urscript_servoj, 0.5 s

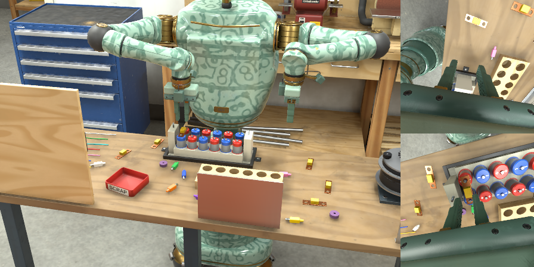R joints 108 33 -103 125 -115 94 -117, 362 -102 142, 1 0 -100, 0 100 0, 21. L joints 112 68 -101 134 130 -107 10, 348 270 177, 0 0 -100, 100 0 0, 38. Torso joints 340. Base. Camera 1828 294 917, -85 -19 -49, -21 98 -1
servoj([1.8792, 0.5691, -1.8031, 2.1854, -2.0141, 1.6412, -2.0386]) # right
rq_move(206) # right
servoj([1.9554, 1.1832, -1.7677, 2.3412, 2.2752, -1.8671, 0.1672]) # left
rq_move(166) # left
set_torso([0.340])
set_base([0.000, 0.000, 0.0000])

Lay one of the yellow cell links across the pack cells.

servoj([1.8958, 0.8245, -1.8880, 2.1834, -2.0420, 1.6265, -2.1580]) # right
servoj([1.9551, 1.1849, -1.7676, 2.3415, 2.2748, -1.8672, 0.1661]) # left
